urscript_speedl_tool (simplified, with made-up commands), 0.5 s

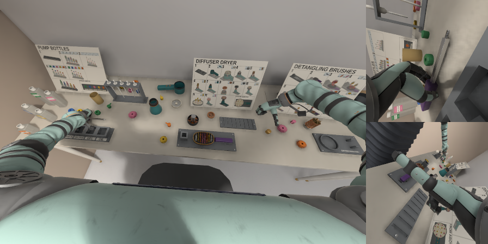R 408 551 356, 0 100 0, -100 0 9, 0, tips 104 16 35, 16 28 63, 4 29 62. L -624 675 417, -56 83 5, -9 0 -100, 31, tips 13 -17 104, 18 -62 105, 3 -61 105. Base. Camera 693, 0 87 50, 100 0 0

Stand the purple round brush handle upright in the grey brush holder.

right: speedl(in_tool([0.000, 0.000, 0.000, 0.00, 0.00, 0.00]), a=5)
right: rq_move(253)
right: set_thumb([0.000, 0.000, 0.000])
right: set_index([0.000, 0.000, 0.000])
right: set_middle([0.000, 0.000, 0.000])
left: speedl(in_tool([0.000, 0.000, 0.000, 0.00, 0.00, 0.00]), a=5)
left: rq_move(237)
left: set_thumb([0.000, -0.022, 0.000])
left: set_index([0.000, 0.015, 0.001])
left: set_middle([0.000, 0.019, 0.001])
set_base([0.000, 0.000, 0.000])
